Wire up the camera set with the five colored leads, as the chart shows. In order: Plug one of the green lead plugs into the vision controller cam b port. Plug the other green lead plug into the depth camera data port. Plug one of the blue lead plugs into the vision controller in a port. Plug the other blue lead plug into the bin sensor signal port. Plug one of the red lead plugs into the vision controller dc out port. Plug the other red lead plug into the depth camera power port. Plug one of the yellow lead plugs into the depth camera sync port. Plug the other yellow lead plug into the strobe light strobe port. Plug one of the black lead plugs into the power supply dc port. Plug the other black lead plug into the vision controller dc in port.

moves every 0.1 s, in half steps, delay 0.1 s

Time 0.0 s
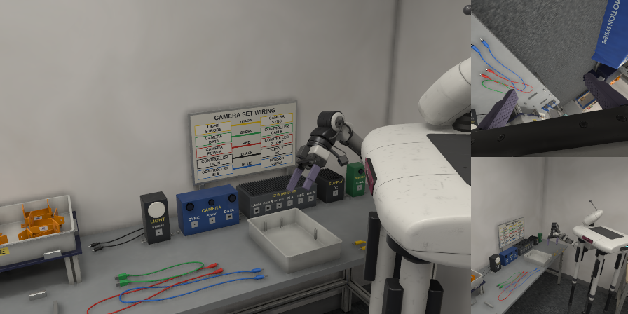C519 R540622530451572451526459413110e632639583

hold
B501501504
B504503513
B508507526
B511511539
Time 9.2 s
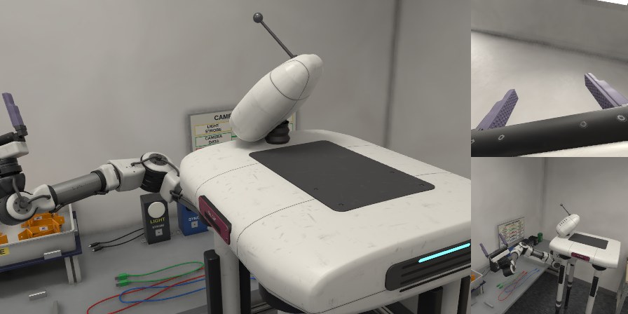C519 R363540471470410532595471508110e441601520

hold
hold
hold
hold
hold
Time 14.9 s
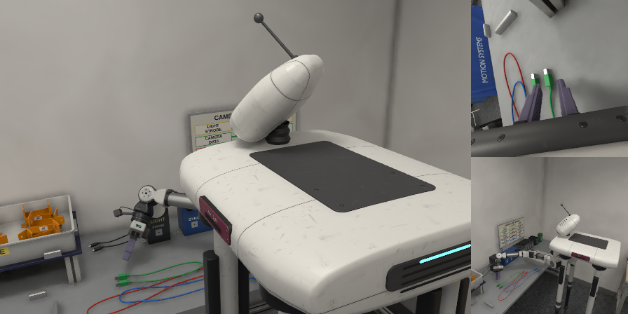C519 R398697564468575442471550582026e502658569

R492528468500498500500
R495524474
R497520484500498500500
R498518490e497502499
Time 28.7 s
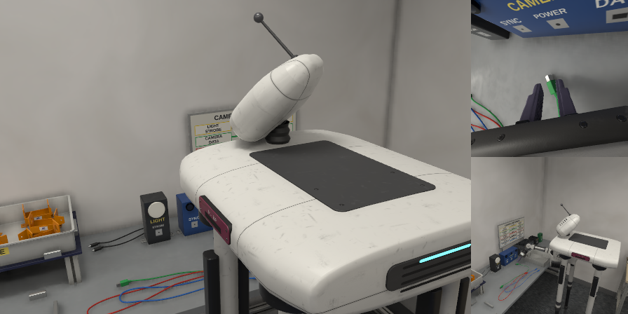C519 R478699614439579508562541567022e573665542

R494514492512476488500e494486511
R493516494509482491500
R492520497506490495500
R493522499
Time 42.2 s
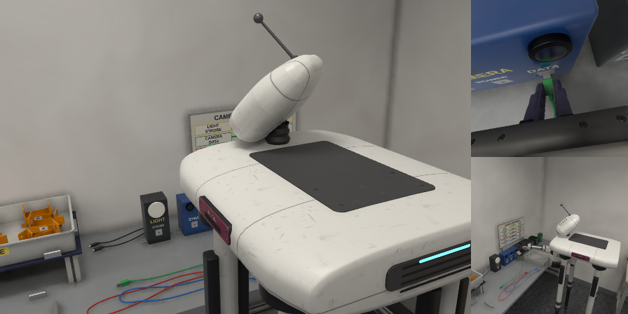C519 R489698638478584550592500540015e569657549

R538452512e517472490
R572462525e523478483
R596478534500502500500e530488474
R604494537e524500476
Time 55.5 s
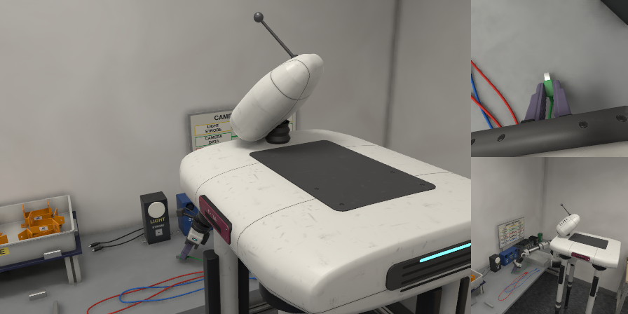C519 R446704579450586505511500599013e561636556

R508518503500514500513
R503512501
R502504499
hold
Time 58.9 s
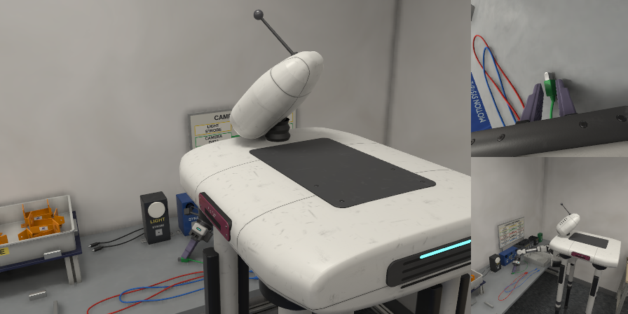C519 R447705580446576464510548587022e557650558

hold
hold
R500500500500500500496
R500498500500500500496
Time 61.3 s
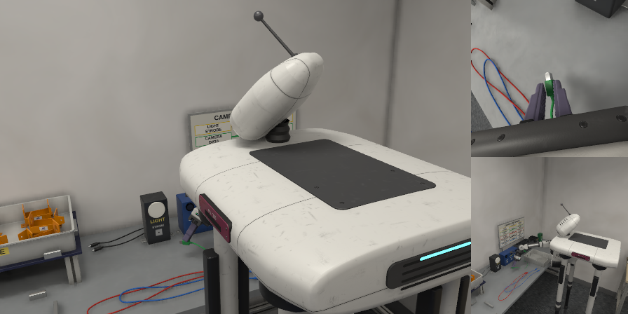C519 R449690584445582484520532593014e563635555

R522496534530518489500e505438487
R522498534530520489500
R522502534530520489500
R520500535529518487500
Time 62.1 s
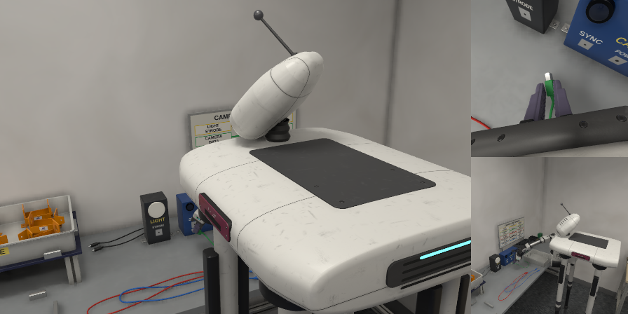C519 R458689600464585538548483586014e562613552

R524500535527520482500
R525498532526520480500
R525498532526520480500
R525498532523518479500e468508521
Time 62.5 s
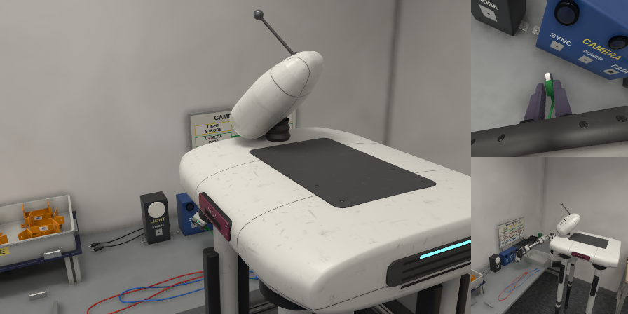C519 R464689608482579558556459572014e557613555

R525498531523518479500e473524523
R526500530523520477500
R526498530523520477500
R526496530522520475500
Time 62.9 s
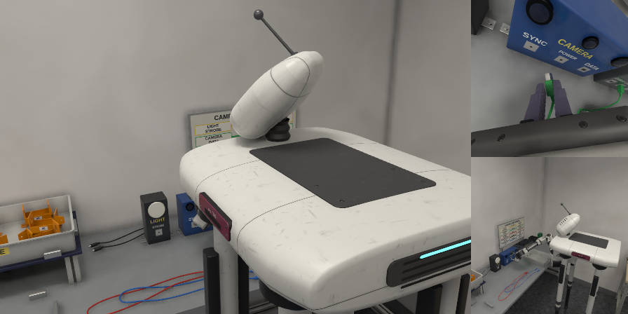C519 R469689615503569572557439555014e550615559

R526496530520520476500
R526496528519518474500
R526498528518518472500e443500519
R526498528516520473500
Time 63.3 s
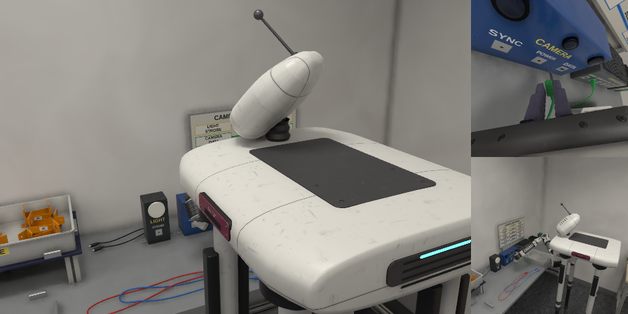C519 R474688621523556579552424539014e540616563

R525496526516520473500
R524496524515518474500
R522496521513516475500
R518496516511514480500
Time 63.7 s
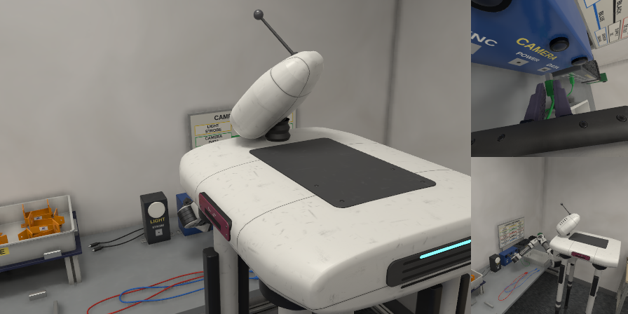C519 R480687627546537581537409520014e528618567

R512498512507510486500
R505498506503504492500
R501500502
hold
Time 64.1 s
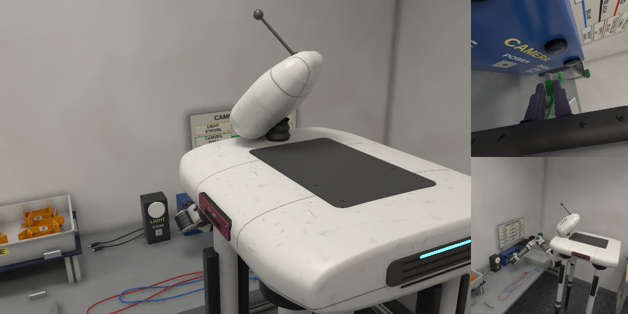C519 R483686630555527579528405513014e523620568

hold
R510518507500502500500
R520536515498502501500e502520504
R524548520e502522504
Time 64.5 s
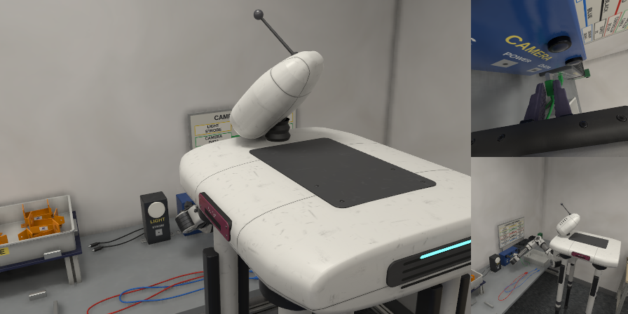C519 R484689631556527578528405512014e523621568

R522546519496500502500
R513532518
R505518517
R500508509
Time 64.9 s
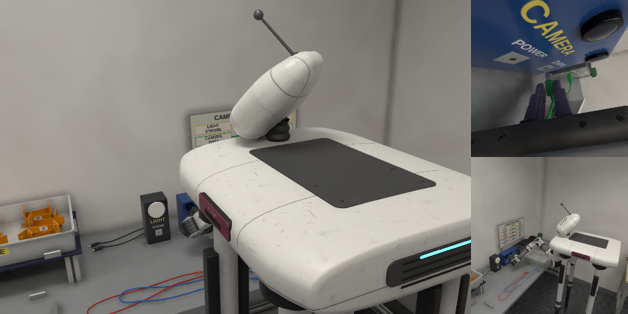C519 R488697635556529578529405514014e524626569

R499502503
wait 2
R499500503
R498500505501500497500
R497500508501498497500
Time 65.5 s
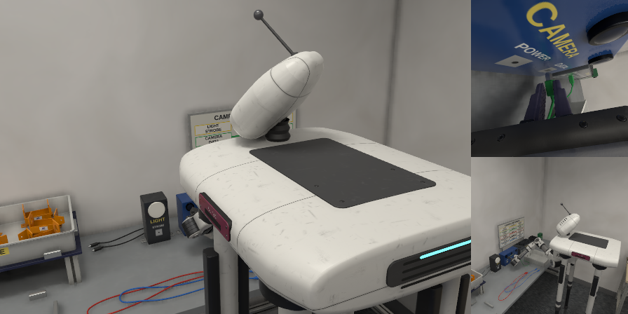C519 R488698636556529578529405514014e524627569

R496500511501496497500
R496500511501494497500
R494500511501494497500
R493500514501494497500
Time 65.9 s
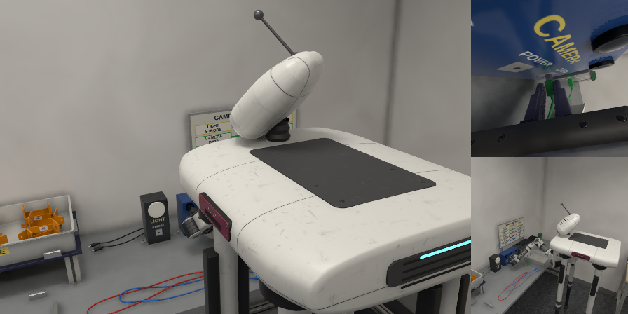C519 R487698638555527579527405514014e523627569

R494500516502494499500
hold
hold
R498500510500496500517
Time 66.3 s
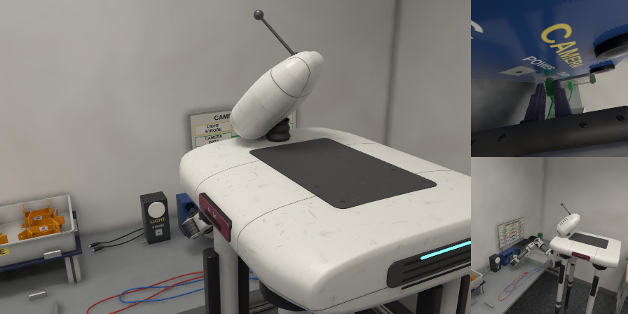C519 R486698639554526580525404514014e522627569

hold
hold
hold
hold
hold
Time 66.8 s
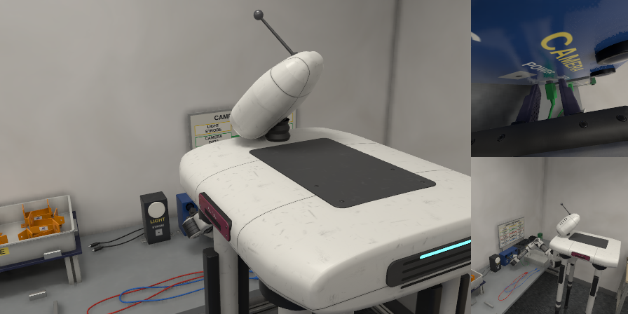C519 R486698641553526581525404515031e522627570

R500498500501500502500
R499498498497502508500
R497496497491506515500
R498492496488508523500e520486496
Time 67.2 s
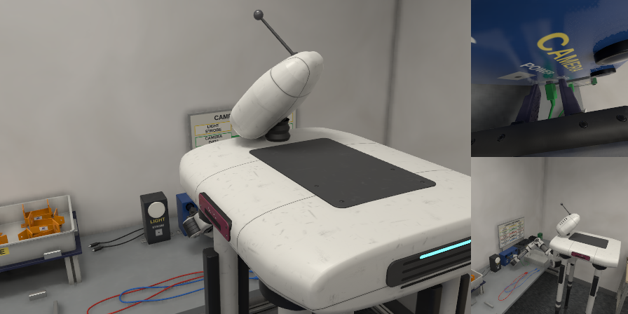C519 R486697640552528580527405515031e523627569

R498490496487510530500e530486493
R497490497487508534500e542488490
R499492498488504536500e549488487
R503490501488500536500e556488484
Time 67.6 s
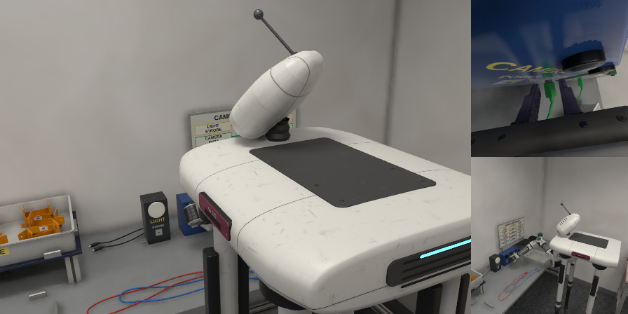C519 R485696640549546574547415522031e529624568

R503492501488498536500e559488480
R503492501488496536500
R503492501488496536500
R503492501486498537500
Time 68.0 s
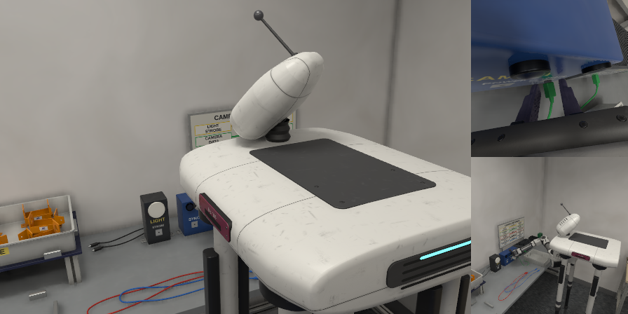C519 R486694640534564569568433529031e542622564

R503494501486498537500
R505494502488498536500
R507496501488498536500e554516474
R507498501488498538500
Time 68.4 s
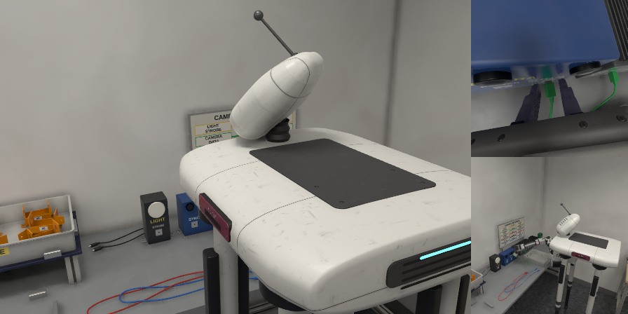C519 R486692640513577562583457536031e554625559

R510498502488500536500
R510498502487500534500
R508496503489500534500e539526474
R505496502491500528500
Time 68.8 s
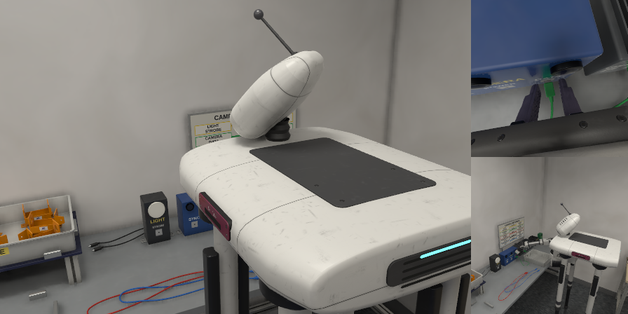C519 R488692640491584554590484539031e564630554

R503498501494500520500
hold
hold
hold
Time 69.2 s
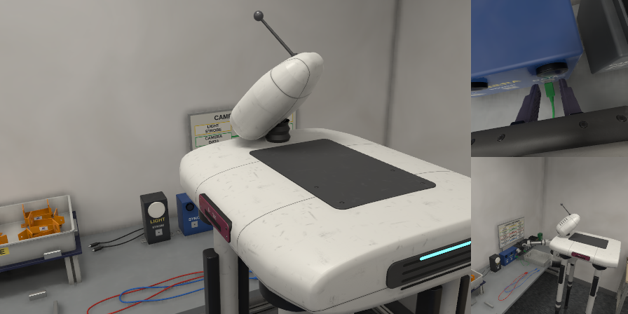C519 R489691640479584550592500540031e568634551

R501514497
R498530496
R498536496
R496532495
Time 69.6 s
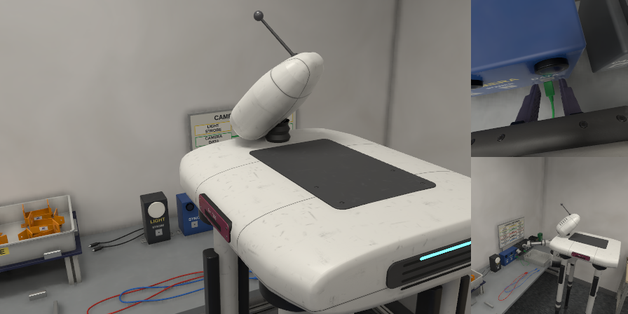C519 R489694640479584550592500540031e569636551

R498518496e500502500
R499506498
hold
R500502500498498501469
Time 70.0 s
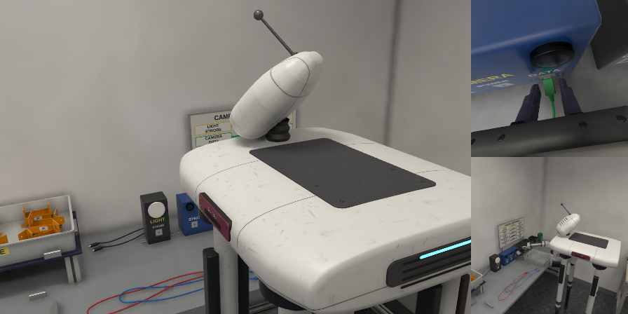C519 R488698639479584550592500540031e568638551

hold
R500500500500500500500
hold
hold
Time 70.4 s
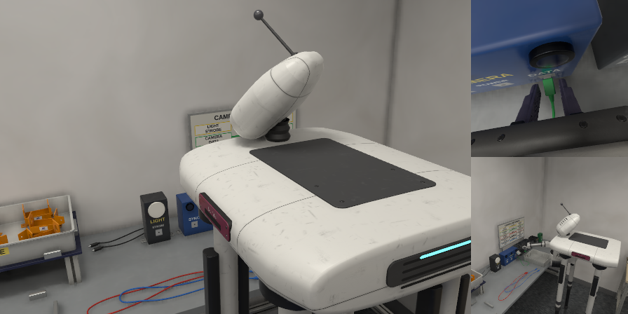C519 R488698639478584550592500540028e568638551

hold
hold
R498500505
R495500513
R493500518
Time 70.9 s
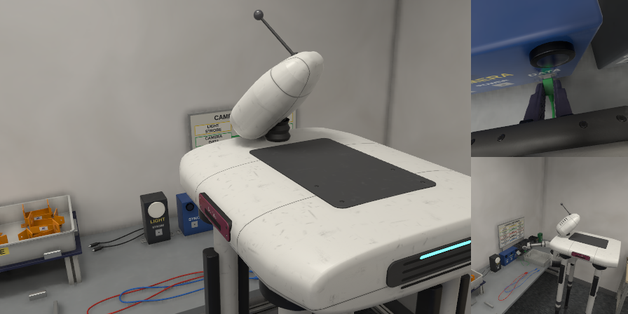C519 R488698639478584549592500540015e568638551

R492500521
R494500516
hold
R496500511
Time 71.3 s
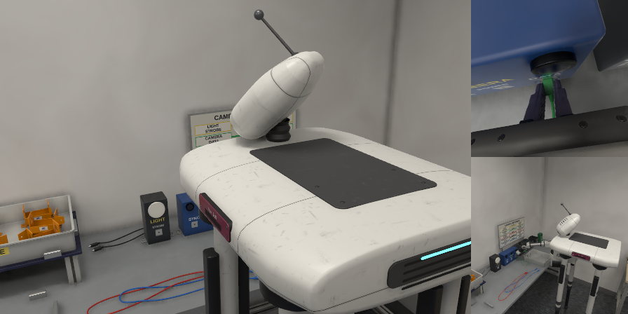C519 R488698641479585548592500540015e567638553

R497500508
R499500503
R500500500
R500500500
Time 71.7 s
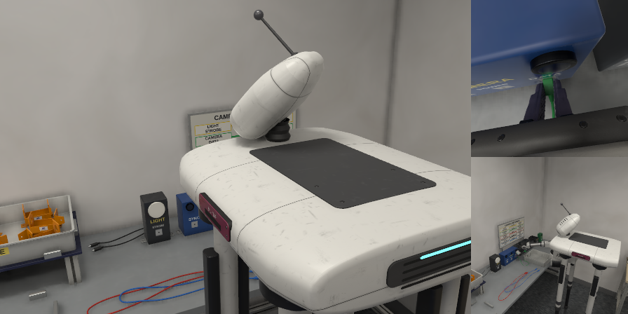C519 R488698641479584549592500540015e567638552

hold
hold
R500500500500500500511
hold
hold
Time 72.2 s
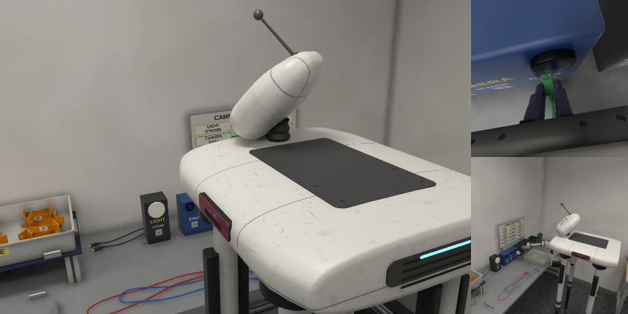C519 R488698641478584550592500540015e568638552

hold
R502488495500502500500
R504466489500504500500
R509448476502512499500e512460488
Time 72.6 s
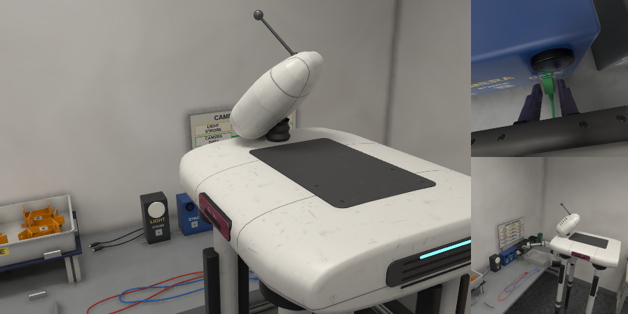C519 R488697640479584550592500539026e568638552

R516440458501524497500
R521452443498532496500
R521472438498536496500
R520490436498538495500e503468492
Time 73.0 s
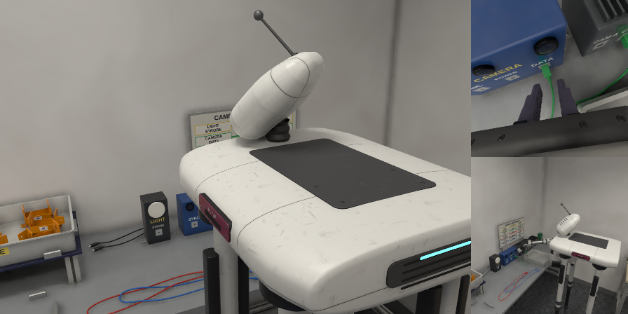C519 R492686630490584553598498521026e571629548

R519498435498538495500e498474496
R518500433498538495500e502476495
R520502432498538496500e497480497
R521502434497538497500
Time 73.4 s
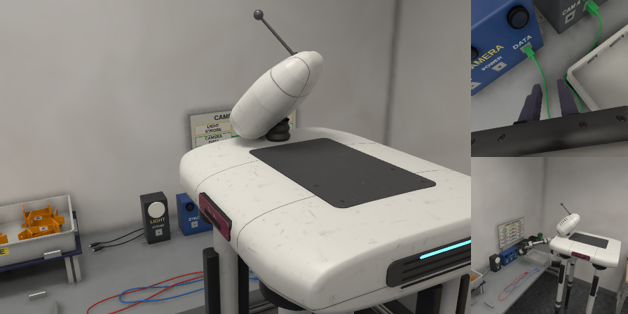C519 R496685616508585552600494494026e572624547

R518502433496538495500
R518500433496538495500
R517500431496538495500e492486506
R519502430494538496500e494488505
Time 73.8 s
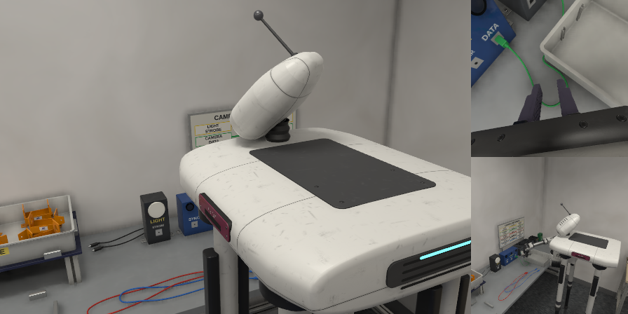C519 R501685601525585546594491466026e571621547

R517502431495538498500e492492506
R517502429495538498500e492496506
R517502429494538496500e486474504
R515502430495538498500e485462500
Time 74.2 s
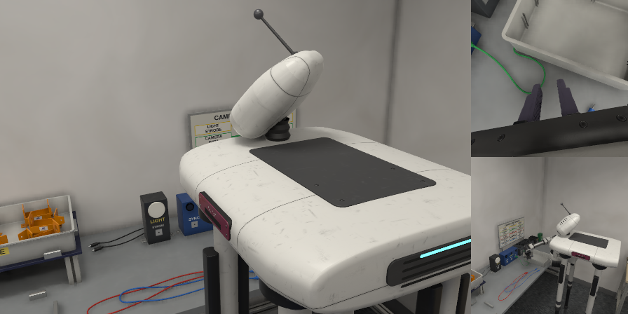C519 R505685586538586535581488442026e570619547

R515500430495538498500e491474500
R517502429493538499500e500496500
R515506430493538499500e500496500
R513510435493538499500e492474497
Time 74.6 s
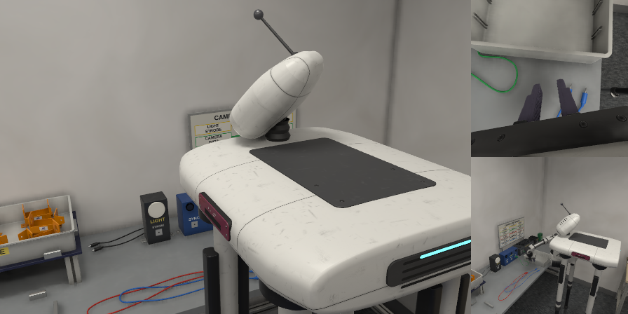C519 R508685571547586520561485422026e568614547

R512518438493536499500e490476498
R511526445494536501500e498498501
R509536452494536501500
R507538462496532500500
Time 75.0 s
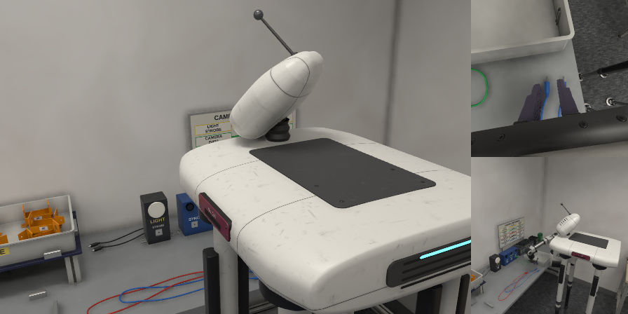C519 R511690558550586503538481409026e567611547

R503532472496524502500
R502520484498514501500
hold
R500502500
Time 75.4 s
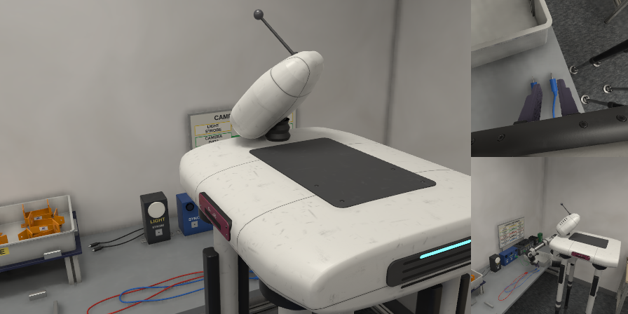C519 R512696553550586494523479405026e568616548

hold
hold
R501520493499500498494
R502538486
R502542486501500497500
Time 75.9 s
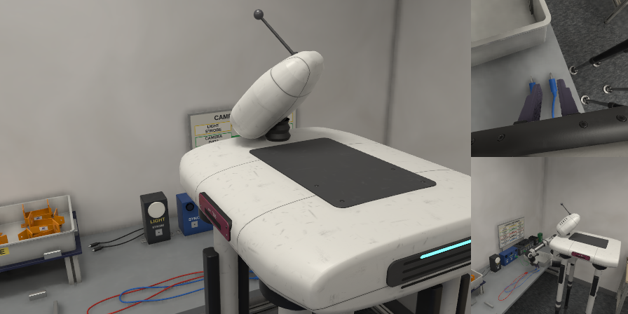C519 R512699552551586493523479405026e567617549

R504536489
R504530494
R505524498500498500500
R504514498
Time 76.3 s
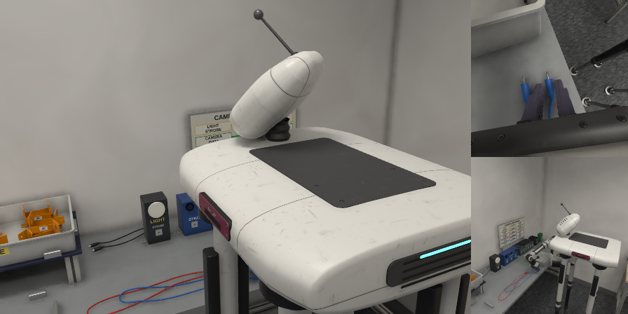C519 R513706550552585494523479405020e566622551

hold
hold
R500502500500500500480
hold
hold
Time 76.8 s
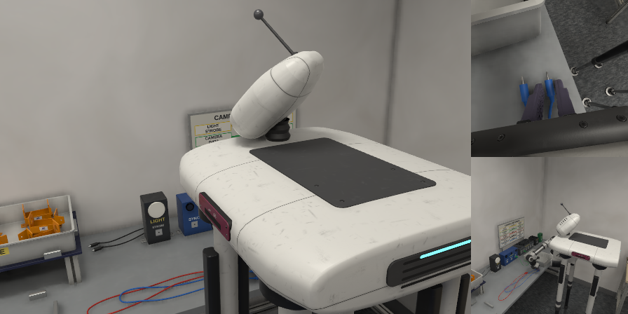C519 R513707550552585495524479405020e566623551

hold
hold
hold
R501476502500498500500
R502448504501492497500e500458489
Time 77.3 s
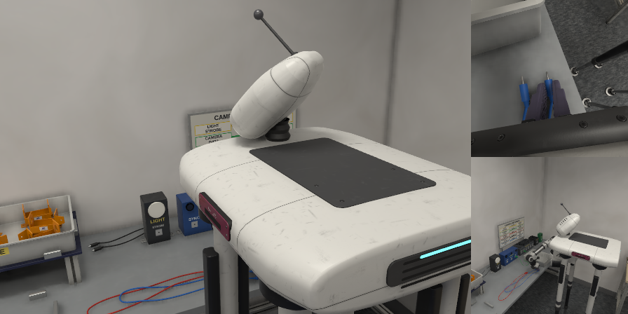C519 R513707550552585494524479405012e566623551

R506418508502486495500
R509402516503480492500
R519396529503476492500
R527398541502472490500
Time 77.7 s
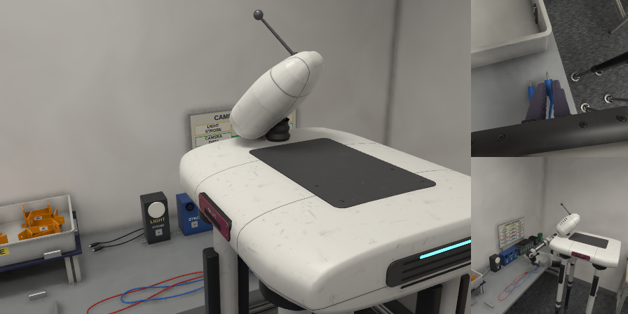C519 R514694552554584500531480407012e567611547

R534404553505466491500
R537410563507464490500e535466445
R541414567508464492500e542492446
R542418569508462492500e545508449
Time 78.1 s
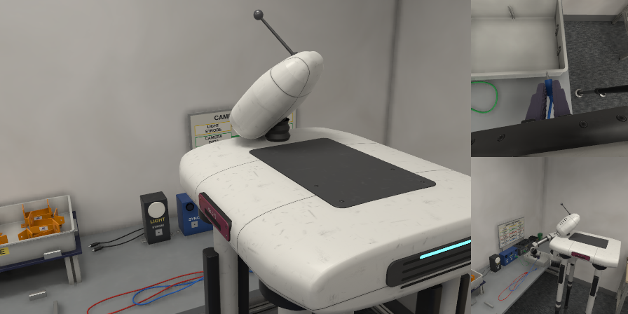C519 R521671563557580517552480417012e573601536

R542422571509462491500e545514449
R544426575510462493500e542514446
R545438581508462494500e539512445
R546452584507462497500e535514450
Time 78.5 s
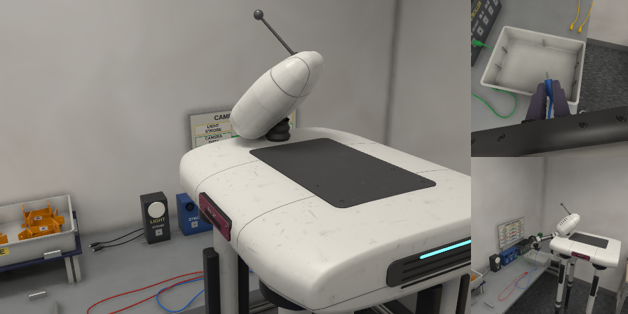C519 R529654578553577537573482434012e583603524

R550470592507462497500e533526457
R550486598506462499500e535552471
R551506600504464500500
R551520600504466500500
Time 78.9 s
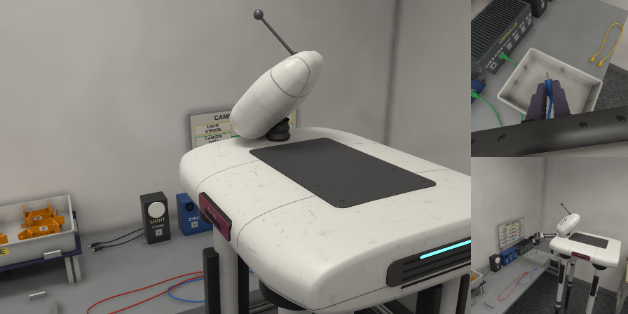C519 R539647597541574553588483456012e590609516

R548528599503468501500
R546532600501470502500
R547536597501470502500e506546508
R545538596502468504500e503546512
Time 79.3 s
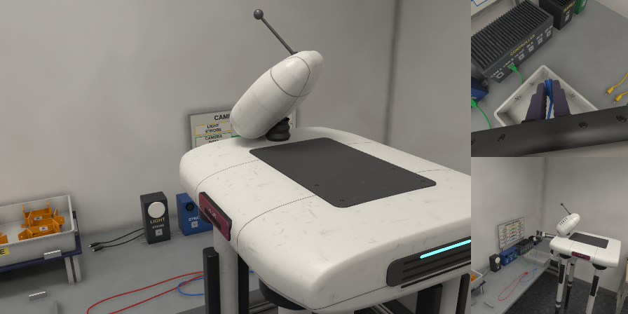C519 R549651619527574562596484478012e594621516

R544542594500468504500e498546521
R541548591496468506500
R534556588490466507500
R529562579486466508500
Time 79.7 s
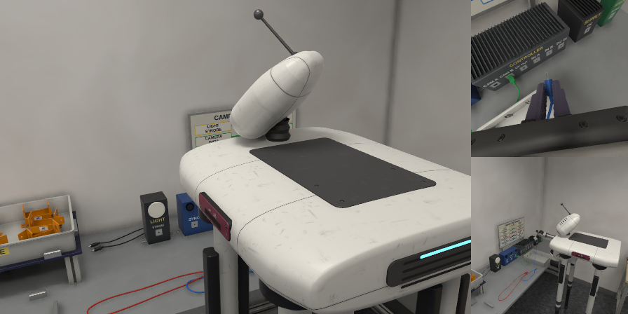C519 R558660639509576565599487501012e593630521

R523568571483468510500
R516572565480470509500
R508578562481472506500
R501582556481476502500
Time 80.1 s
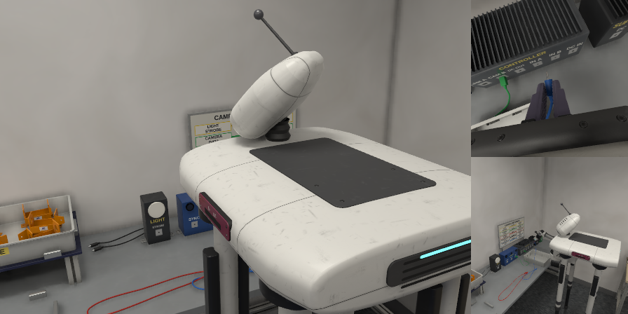C519 R564673655489583555596496527012e585639535

R493572543485482500500
R488552527490490498500
R493528514
hold
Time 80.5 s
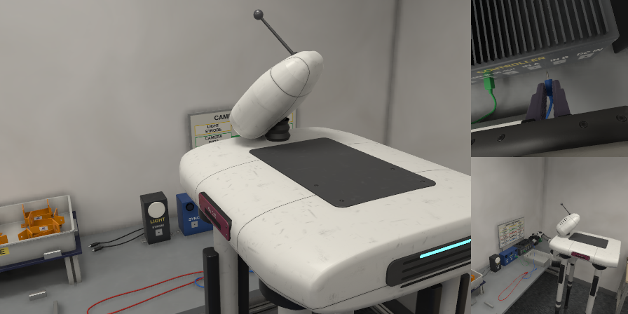C519 R563687664481588543592500540012e571644549

R502502499500500500500
hold
hold
hold
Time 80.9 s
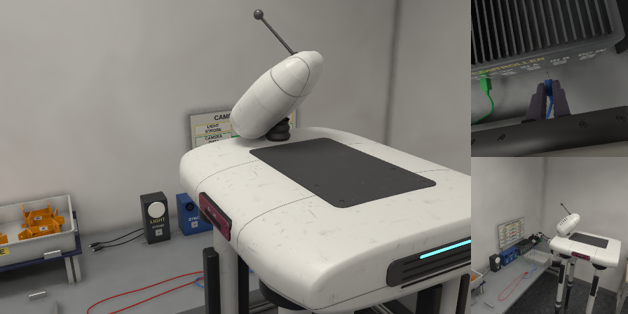C519 R563688665481588543592500540012e570644550

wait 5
R487514499e503500497
R475528498
R470536496500498500500
R472536495
